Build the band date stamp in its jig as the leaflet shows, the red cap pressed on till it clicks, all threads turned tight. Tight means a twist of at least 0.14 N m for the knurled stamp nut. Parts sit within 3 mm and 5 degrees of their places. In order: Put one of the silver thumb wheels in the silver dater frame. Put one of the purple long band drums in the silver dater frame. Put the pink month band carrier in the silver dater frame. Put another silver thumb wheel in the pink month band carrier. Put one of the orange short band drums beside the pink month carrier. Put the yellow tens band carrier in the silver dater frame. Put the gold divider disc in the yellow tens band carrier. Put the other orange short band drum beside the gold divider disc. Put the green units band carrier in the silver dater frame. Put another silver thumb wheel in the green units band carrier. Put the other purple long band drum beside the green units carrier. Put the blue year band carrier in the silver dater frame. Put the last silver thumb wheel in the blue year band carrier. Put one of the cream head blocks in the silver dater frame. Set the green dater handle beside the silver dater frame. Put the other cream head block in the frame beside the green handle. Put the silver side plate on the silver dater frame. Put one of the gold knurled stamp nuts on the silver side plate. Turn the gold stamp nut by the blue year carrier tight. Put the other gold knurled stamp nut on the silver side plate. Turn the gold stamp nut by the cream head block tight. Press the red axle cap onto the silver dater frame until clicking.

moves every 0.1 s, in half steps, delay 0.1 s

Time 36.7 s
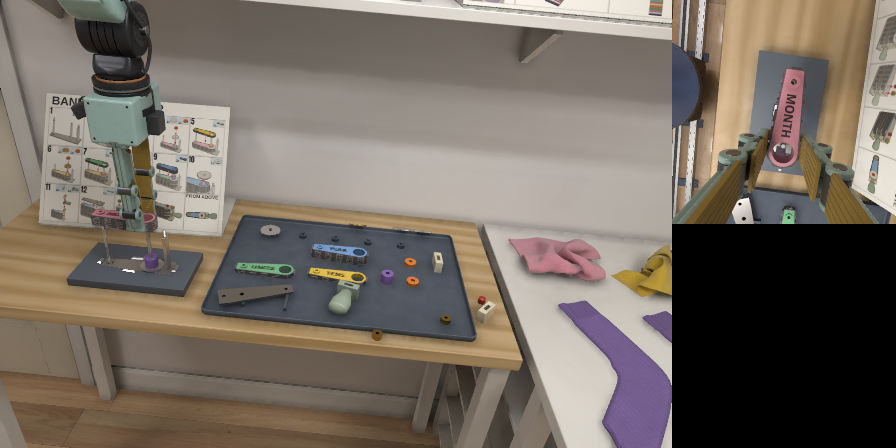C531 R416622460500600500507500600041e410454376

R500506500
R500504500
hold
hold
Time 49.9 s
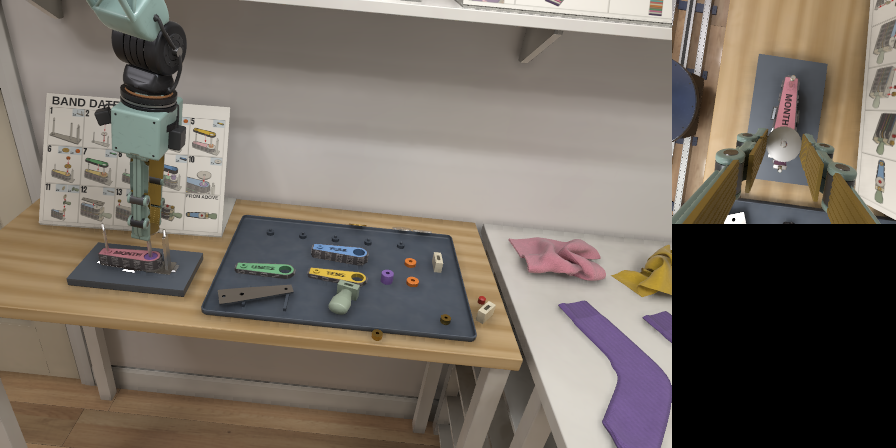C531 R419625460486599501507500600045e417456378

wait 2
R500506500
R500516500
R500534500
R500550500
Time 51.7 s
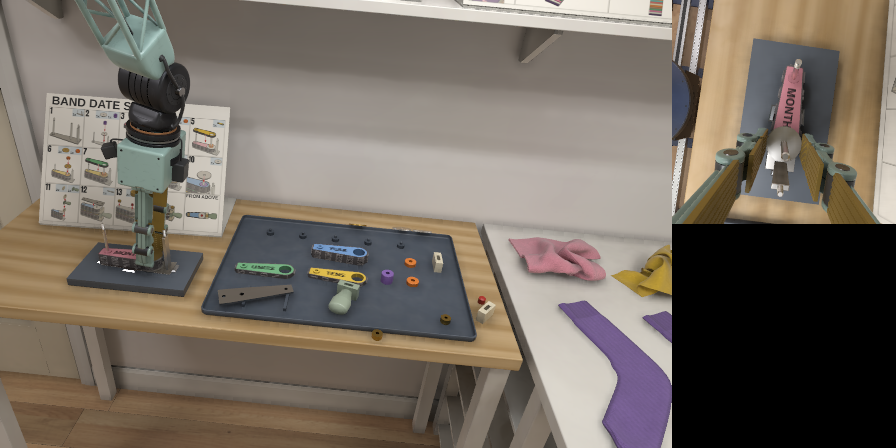C531 R419641459486599501507500600050e419463388

hold
R502490502
R506480501
R524480500
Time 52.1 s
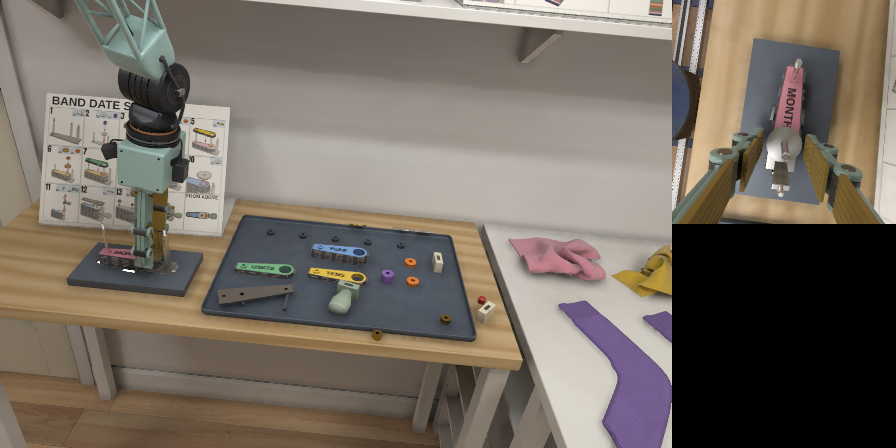C531 R419641460486599501507500600054e419463388

R547488500
R573494501500500498500
R596496502
R608498501499500496500
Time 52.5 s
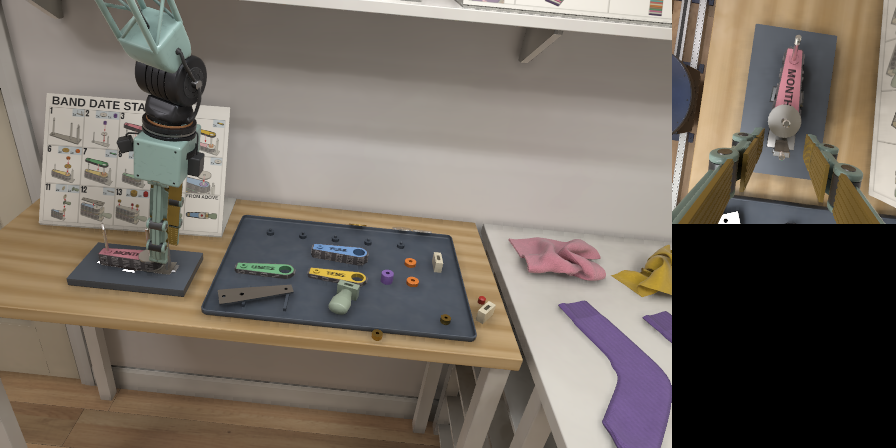C531 R428637460487599501507500600054e423462386

R610502501
R610502501499502494500
R612502501
R612502503501500492500
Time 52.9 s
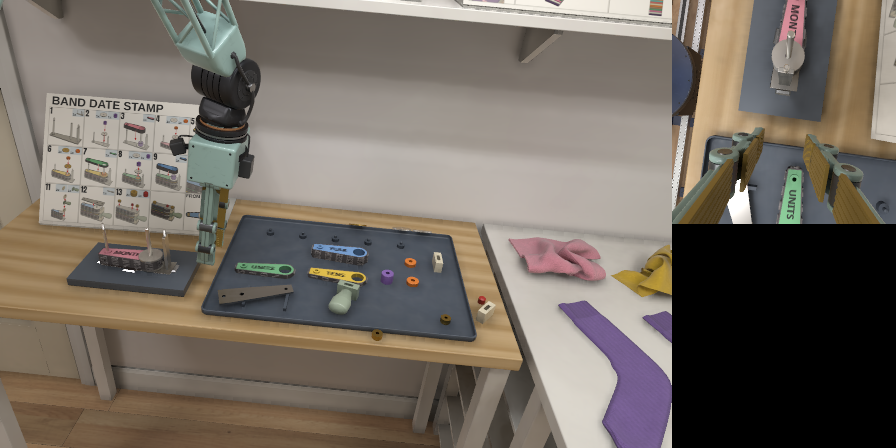C531 R455637460488599501508500600054e439466386

R612502501501500492500
R610502501501500492500
R610502503501500492500
R610504503498500490500
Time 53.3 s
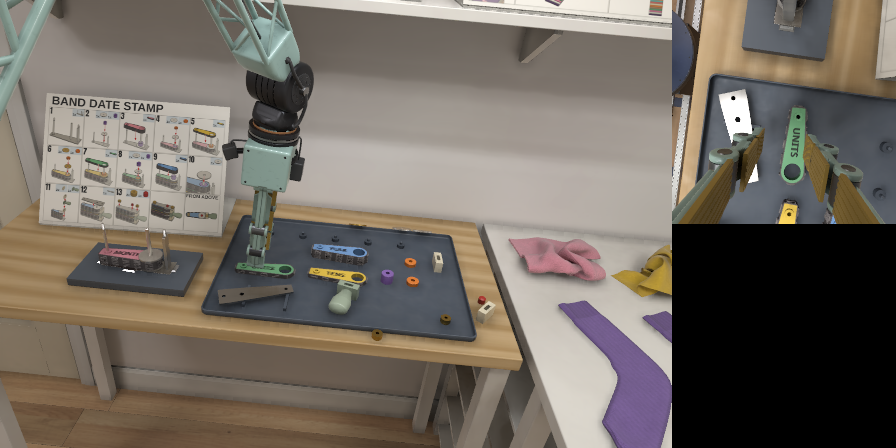C531 R479637460490599501507500600054e451470386

R612502503498500490500
R612502503501500492500
R612502503501500492500
R612502503501500492500
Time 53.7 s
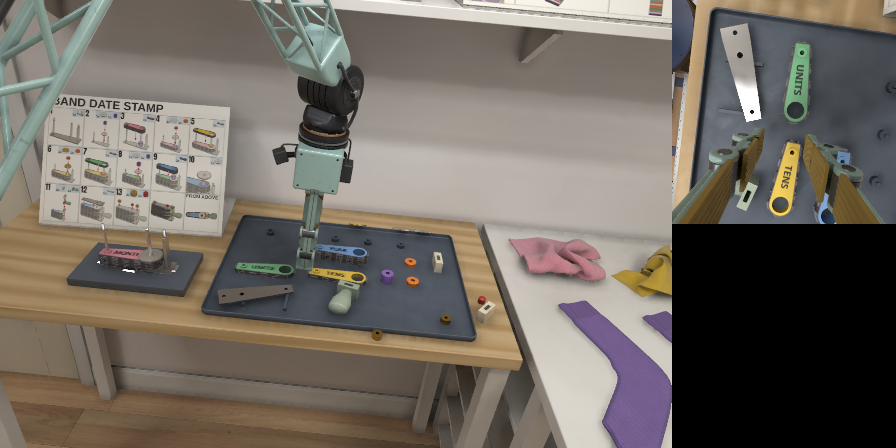C531 R503638461493600500507500600054e463475386

R612504503501500492500
R612504503501502492500
R610502501501500492500
R608504503501500492500
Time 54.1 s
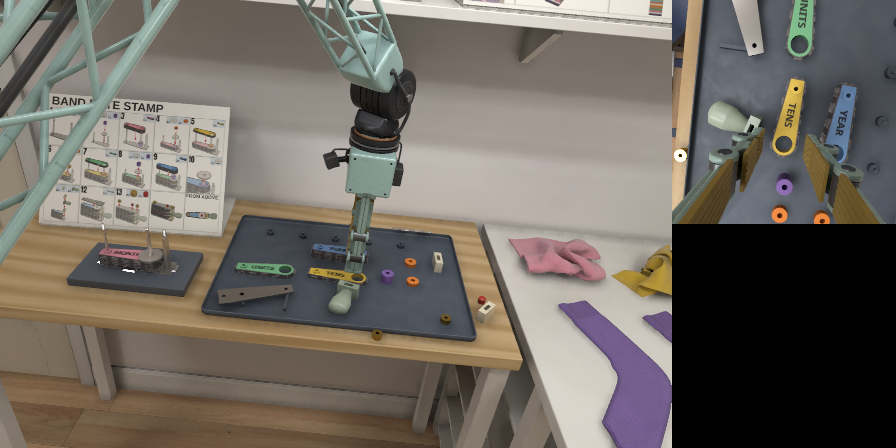C531 R527638461496600500507500600054e475482387

R604506502
R588510503501500494500
R569510502501500494500
R547510504
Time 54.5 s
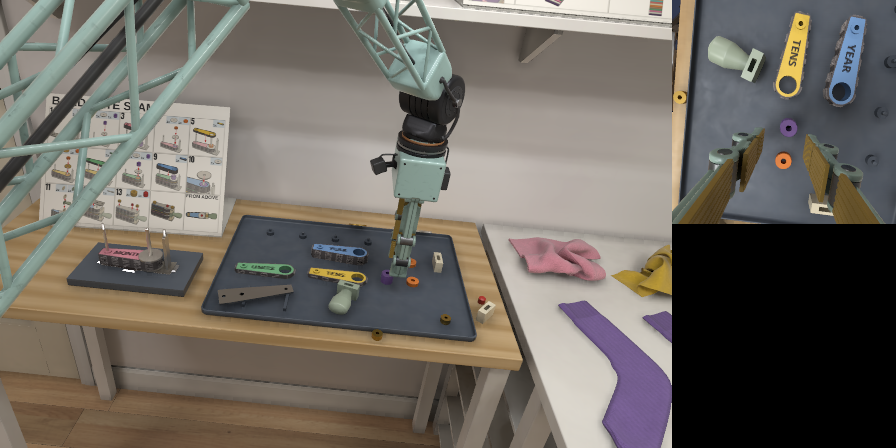C531 R548640461498600500507500600054e486491387

R529510501
R514506502
R506504501
hold
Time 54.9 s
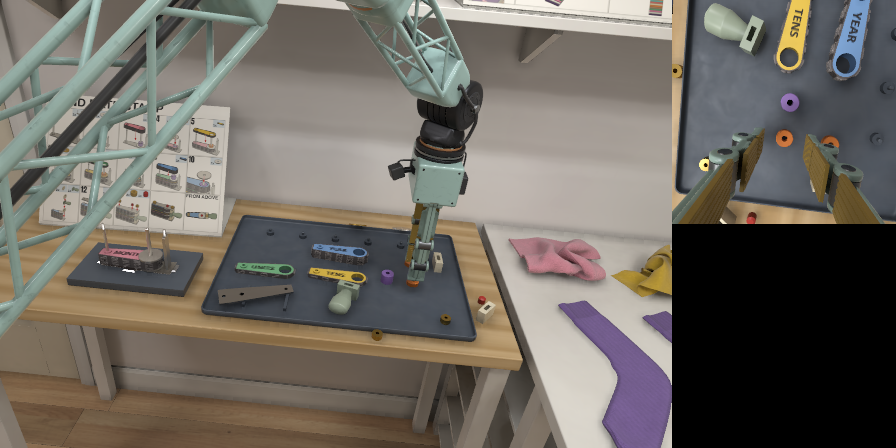C531 R554641462499600500507500600054e488493388

R500502500
hold
hold
R498508500500500498486
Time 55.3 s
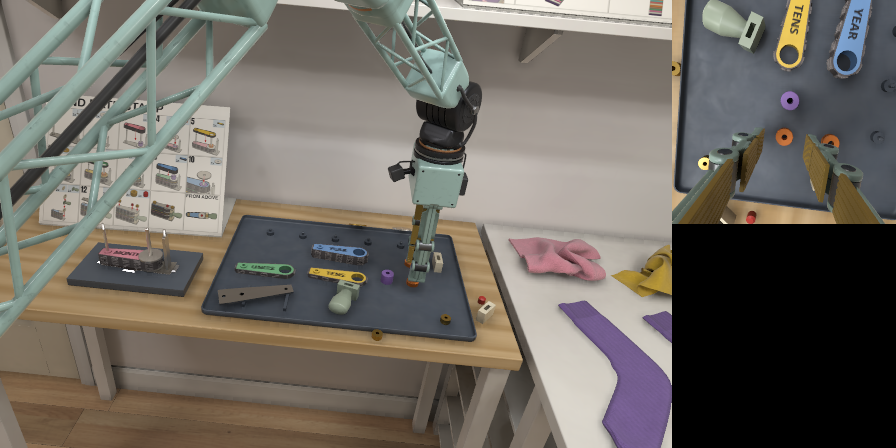C531 R554642462500600500507500600054e488493388

R498516500
R498528502500500500500
R500534500
R500532500
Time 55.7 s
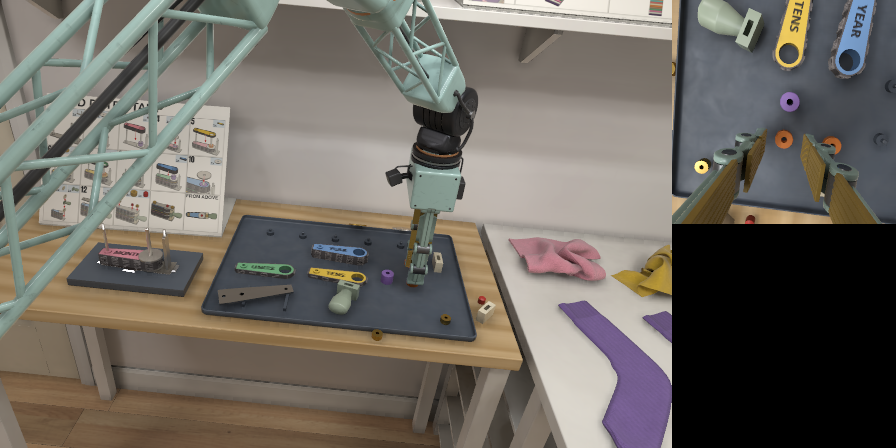C531 R553645462500600500507500600041e488494389

R500518500
R500506500
R500502500
hold
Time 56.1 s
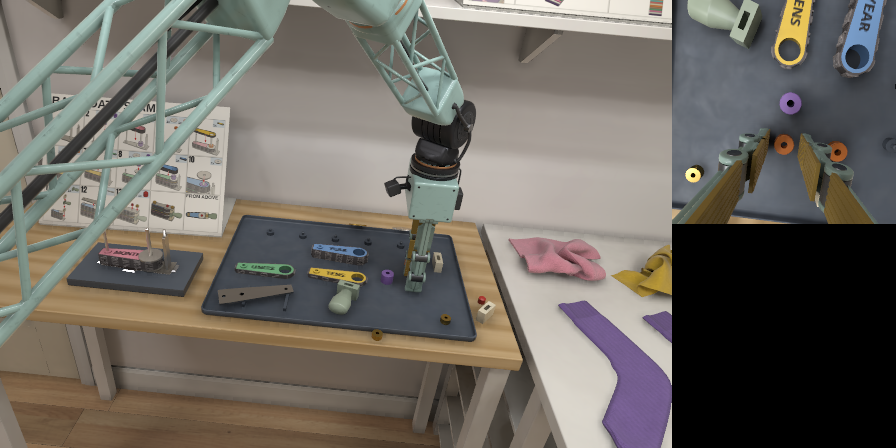C531 R553650462500600500507500600040e489496390

hold
R500500500500500500476
hold
hold
hold
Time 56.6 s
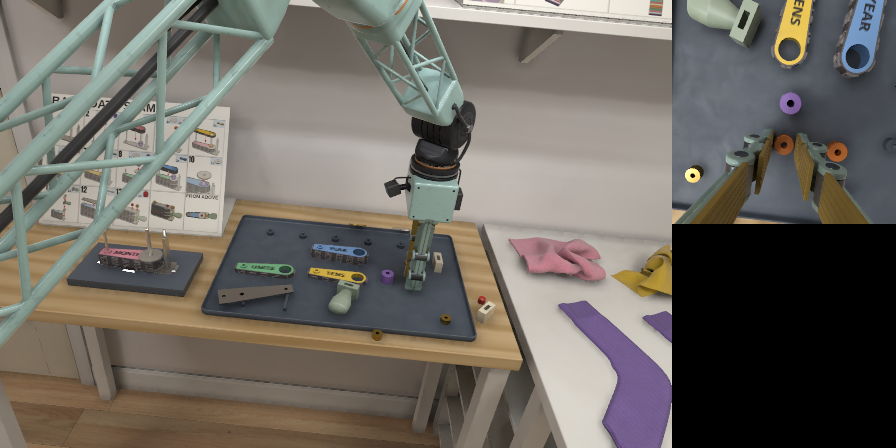C531 R553650462500600500507500600025e489496390

hold
hold
R500494500
R498482500
R486468500
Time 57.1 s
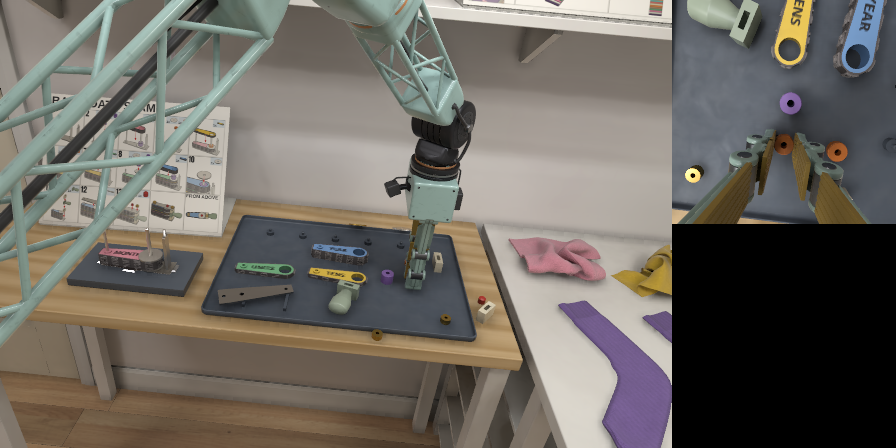C531 R553649462500600500507500600024e489495390

R465454500
R439452499
R416456498
R402464499
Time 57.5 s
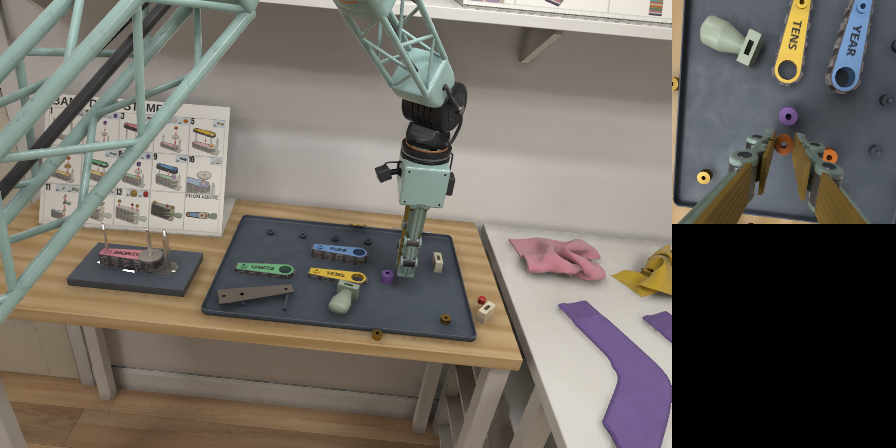C531 R544640462501600501507499600024e479485386

R398472498
R398478498
R396480498
R396480500
